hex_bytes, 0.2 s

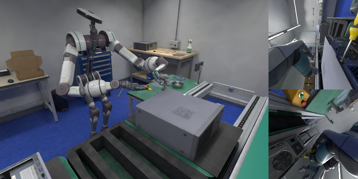R 83 488 1109, 77 -22 -60, 63 32 70, 7, tips 22 38 153, 25 75 155, 9 56 78. L 206 387 950, 39 48 -79, 75 32 57, 24, tips 21 -27 153, 22 -89 155, 9 -54 93. Base. Camera 1496, 0 41 91, 100 1 0

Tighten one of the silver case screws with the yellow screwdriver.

7F381B8009297BFC93FFF800800800800800800800800800800800800800800800CD1800800800800800800800800800800800800
